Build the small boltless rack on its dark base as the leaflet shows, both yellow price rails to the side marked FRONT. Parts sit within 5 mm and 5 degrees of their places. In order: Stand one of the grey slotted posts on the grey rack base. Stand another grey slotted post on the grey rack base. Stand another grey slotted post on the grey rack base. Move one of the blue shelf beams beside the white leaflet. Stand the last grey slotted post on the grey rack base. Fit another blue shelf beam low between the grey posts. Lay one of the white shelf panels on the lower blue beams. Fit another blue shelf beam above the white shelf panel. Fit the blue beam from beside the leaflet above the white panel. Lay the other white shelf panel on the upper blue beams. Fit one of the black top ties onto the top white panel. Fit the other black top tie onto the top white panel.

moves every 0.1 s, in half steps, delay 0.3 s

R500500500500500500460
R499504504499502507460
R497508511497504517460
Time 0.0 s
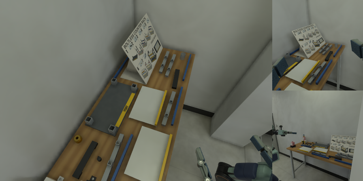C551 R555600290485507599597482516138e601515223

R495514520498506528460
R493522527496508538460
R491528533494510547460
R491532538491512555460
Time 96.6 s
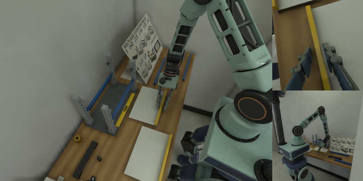C551 R528677372483587453406500533029e549532378

hold
hold
hold
hold
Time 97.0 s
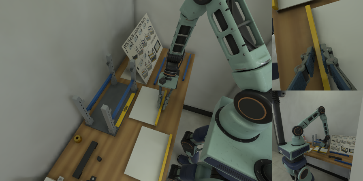C551 R528677372483587453406500533012e549532378

hold
R500476500
R500452500
R500432497
R501420496
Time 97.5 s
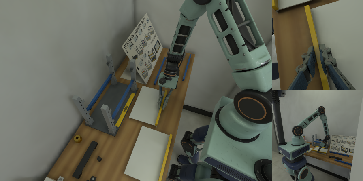C551 R529677372483587453406500533012e549531377

R504408490
R505402480
R502400475499500501500
R498400473
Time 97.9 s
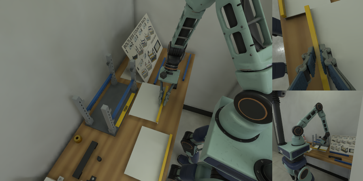C551 R529661371484587454406500533012e554519365

R493400473
R486402478499500501500
R477402483
R469402486
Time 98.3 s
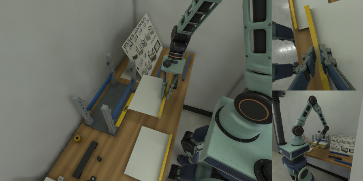C551 R529639365484587454406500534012e564506348

R457404489
R450412494
R439422500497502503500
R429432507
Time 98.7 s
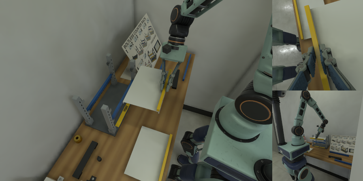C551 R524618362484587454406500534012e573501335

R424452513
R420472517
R418490518
R417506523
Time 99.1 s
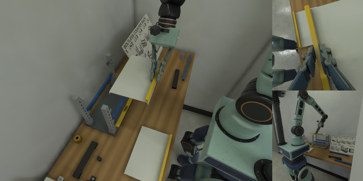C551 R510602362483587453406501534012e570501335

R418522524501502504500
R421536524
R427548524
R430556524501502501500
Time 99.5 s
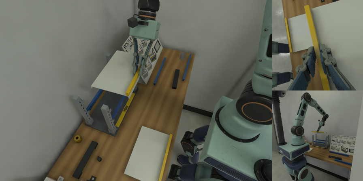C551 R492601366484587453406501534012e559506343

R441554521
R455546518
R472534512
R482522507
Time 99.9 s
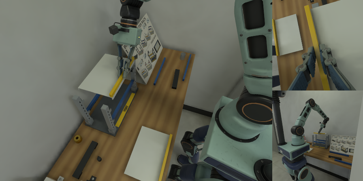C551 R475613371483587453406501535012e546515351

R490512504
R494506503
R499500501
hold
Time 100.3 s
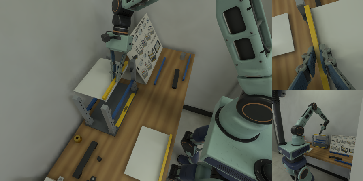C551 R470619373483587453406500535012e541519354

hold
R506508497503500503500
R510520496
R513530493
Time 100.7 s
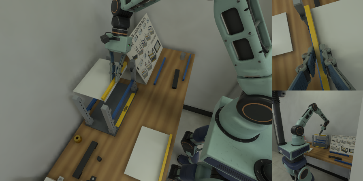C551 R470620373482587454407500536012e541519354

R513540496500502503500
R513546496
R514548497
R513548496
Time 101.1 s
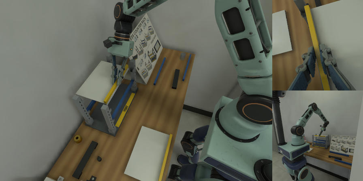C551 R472626372481587454407498536012e541519354

R513546496
R513542496
R510538496
R506528497
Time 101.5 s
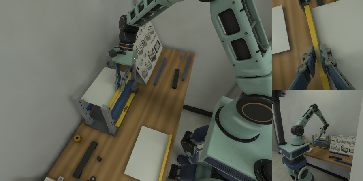C551 R474637371480587454407498536012e540522357

R504516499
R504510499
R503508500
hold
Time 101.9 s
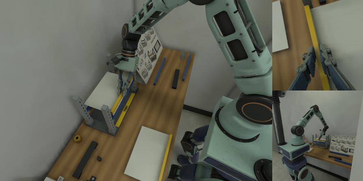C551 R476644370481587454407498536012e538524358

R500500500
hold
hold
R500500500
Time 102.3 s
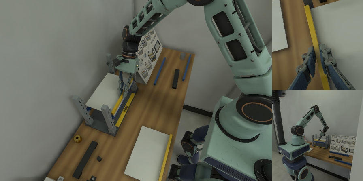C551 R476645370480587454407498536012e538524359

R501504501
R501508501
R501508501
R500508500
R500508500
R501508501
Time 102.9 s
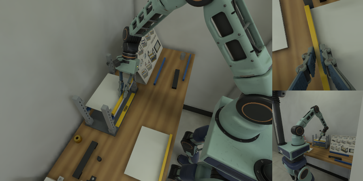C551 R476647370481587454407498536012e537525360

R501506501
R500506500
R500506500
R500504500
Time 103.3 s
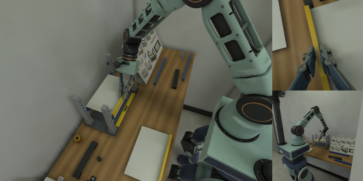C551 R476649370480587454407498536012e537526360

R501502501
hold
hold
R500498500
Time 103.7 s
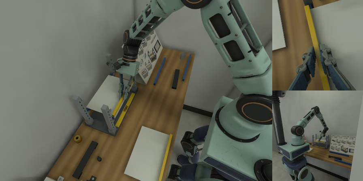C551 R476650370480587454407498536012e536527361

hold
hold
hold
R500500500500500500516
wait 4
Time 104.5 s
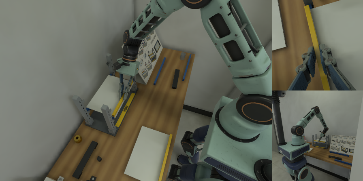C551 R476650370481587454407498536019e536527361

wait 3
R499480501
R500458503
R506448506
R514454508501500499503
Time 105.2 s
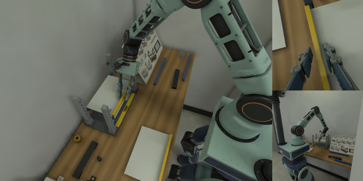C551 R476650370480587454407498536028e537526360

R527462521
R543468533
R562476549501500499500
R574484558
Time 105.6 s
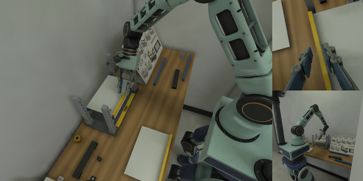C551 R478639372481587455407498536030e542521357

R582494562501500499500
R584504565503500497500
R583512564
R583518564503500497500
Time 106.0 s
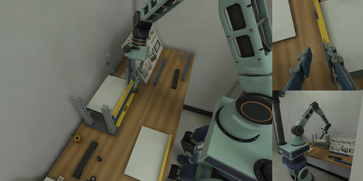C551 R495635385481588457407498537031e549518360

R582522565503500497500
R580524564506500497500
R583528564506500497500
R583528564
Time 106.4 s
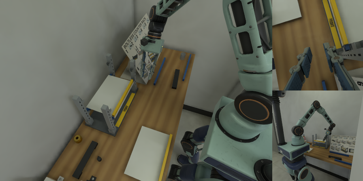C551 R511637397482589458407499537031e553520366

R582528565503500497500
R580528561504500496500
R580528561506500497500
R582526562
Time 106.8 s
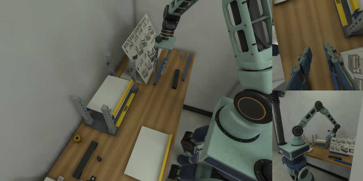C551 R529643411483590460407499537031e558524375

R583524564504500499500
R583522564506500497500
R582520562
R583520564503500497500
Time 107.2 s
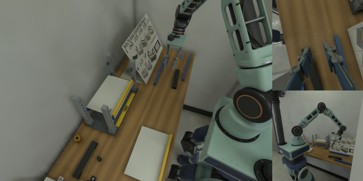C551 R547649425485591463407499537031e563531384

R582518562
R574516558503500500500
R569512553
R556510543
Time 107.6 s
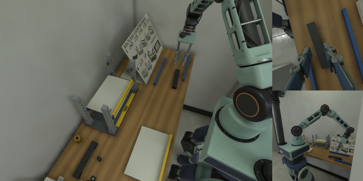C551 R567654441486592464407500537031e571540393

R540506530
R526504519501500499500
R516502512
R506502506
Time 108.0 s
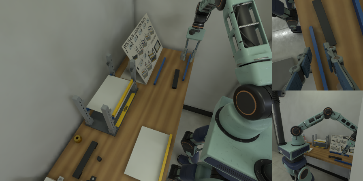C551 R579656450486593465407500537031e578548399

hold
R500500500
hold
hold
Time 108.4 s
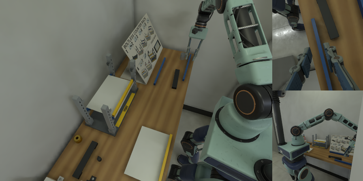C551 R581656452486593465407500537031e579549399

R500520503
R501542504
R503562506
R504568507
R504568507
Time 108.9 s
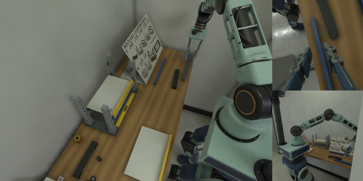C551 R581662452486593465407500537031e579552401

R504556507
R503542506
R503530503
R501520501
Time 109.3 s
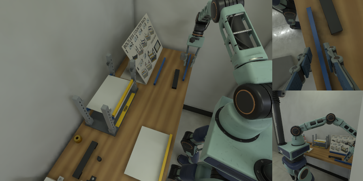C551 R582676454486593465407500537031e580562405

R500516500
hold
hold
R499498501501500499469
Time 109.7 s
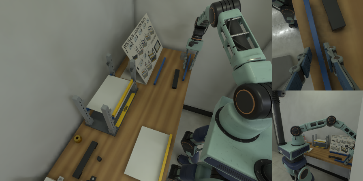C551 R583680454486593465407500537031e581566406

R500500500
R500500500500500500500
hold
hold
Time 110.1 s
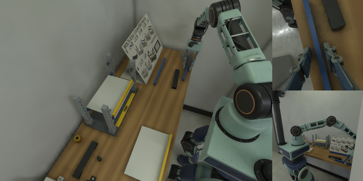C551 R582680454487593466407500537023e580566406

hold
hold
hold
R500476500
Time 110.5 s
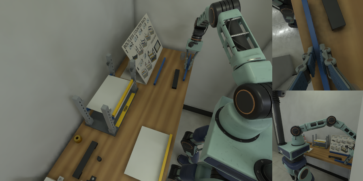C551 R583680454486593466407500537011e580566406

R500452500
R499430501503494503500
R496424499504488504500
R486416495507480504500
R472416489509474506500
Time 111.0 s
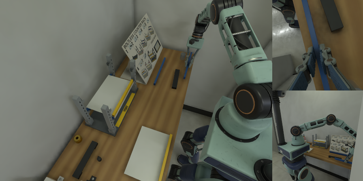C551 R582671454486593467407499535011e580560404

R457418484510466507500
R446422478511460508500
R436430474514458508500
R423434470516454510500
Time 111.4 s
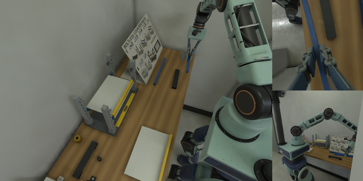C551 R575651452489595472401492513011e577543396

R420440467516450507500
R420446467514448505500
R416450466516444507500
R416454463514444505500
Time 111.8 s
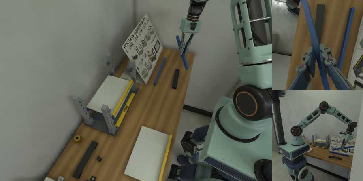C551 R561639446491597479403487481011e572528384

R416458463516444504500
R413462463514442503500
R416466463513442501500
R416468463514442500500
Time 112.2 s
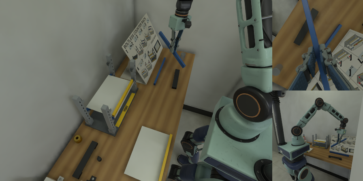C551 R541628437495599489423490437011e567518371

R417470465514444500500
R416470463514442497500
R417472462513442496500
R417474462511442494500
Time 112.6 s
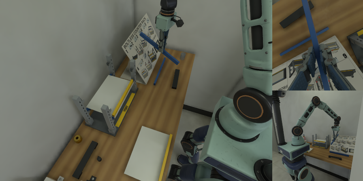C551 R525622430498600498453497412011e564513362

R416474460513442493500
R414476459511442491500
R413478458511444489500
R414482459510444487500
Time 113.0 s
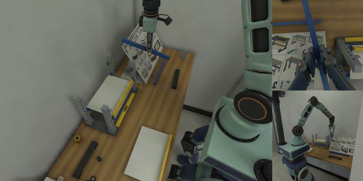C551 R504615420503600509501509400011e559511356

R409484453510442487500
R409484453510444487500
R412486453508448486500
R410490452507450484500
